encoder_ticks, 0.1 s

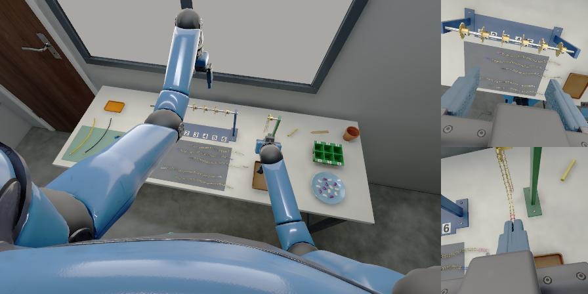R joints -18 4 87 -16 -49 23, 600 -97 134, 71 1 -71, 1 -100 0, 1. L joints 0 49 66 0 -115 0, 682 216 353, 0 0 -100, 0 -100 0, 94. Torso joints 819. Camera 95 12 928, 49 9 -87, 18 -98 0
1844,2095,3036,1863,1495,2315,1,2048,2609,2797,2048,738,2048,94,819

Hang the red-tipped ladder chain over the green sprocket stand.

1858,2156,2893,1853,1578,2329,0,2048,2609,2797,2048,738,2048,94,819
